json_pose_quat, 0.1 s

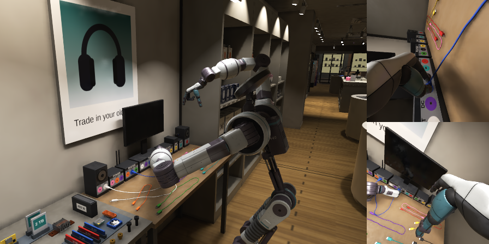R 582 -141 509, 0 0 -100, 100 0 0, 85, tips 21 -14 152, 22 129 153, 8 55 93. L 814 46 59, 76 -3 -65, -7 99 -13, 1, tips 19 -42 153, 24 -70 155, 9 -56 79. Base. Camera -320 1540 835, 49 -84 -24, -86 -50 1
{"right": {"position": [0.582, -0.141, 0.509], "rotation": [0.000, 0.707, 0.707, 0.000], "gripper": 0.085, "thumb": [0.021, -0.014, 0.152], "index": [0.022, 0.129, 0.153], "middle": [0.008, 0.055, 0.093]}, "left": {"position": [0.814, 0.046, 0.059], "rotation": [0.418, -0.060, 0.905, -0.042], "gripper": 0.001, "thumb": [0.019, -0.042, 0.153], "index": [0.024, -0.070, 0.155], "middle": [0.009, -0.056, 0.079]}, "base": [0.000, 0.000, 0.000]}

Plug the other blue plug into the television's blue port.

{"right": {"position": [0.584, -0.141, 0.508], "gripper": 0.086, "middle": [0.008, 0.054, 0.093]}, "left": {"position": [0.823, 0.047, 0.058], "rotation": [0.419, -0.053, 0.906, -0.041], "gripper": 0.000, "thumb": [0.024, -0.074, 0.141], "index": [0.030, -0.040, 0.141]}}
